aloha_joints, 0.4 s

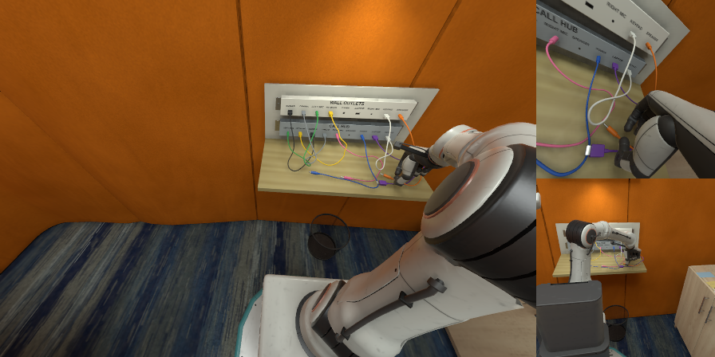R joints 40 2 114 10 34 -34, 528 -315 893, 1 3 -100, 89 -46 0, 4, tips 25 48 155, 25 85 157, 9 62 105, -14 57 94, -30 56 85. Torso joints 353. Base. Camera 19 161 1419, 67 4 -74, 7 -100 0
[0.696, 0.032, 1.987, 0.168, 0.597, -0.592, 0.03, 0.025, 0.048, 0.155, 0.025, 0.085, 0.157, 0.009, 0.062, 0.105, -0.014, 0.057, 0.094, -0.030, 0.056, 0.085, 0.353, 0.000, 0.000, 0.000]

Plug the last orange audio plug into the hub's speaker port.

[0.700, 0.029, 1.993, 0.177, 0.594, -0.599, 0.03, 0.025, 0.048, 0.154, 0.025, 0.085, 0.157, 0.009, 0.062, 0.105, -0.014, 0.057, 0.094, -0.030, 0.056, 0.084, 0.353, 0.000, 0.000, 0.000]
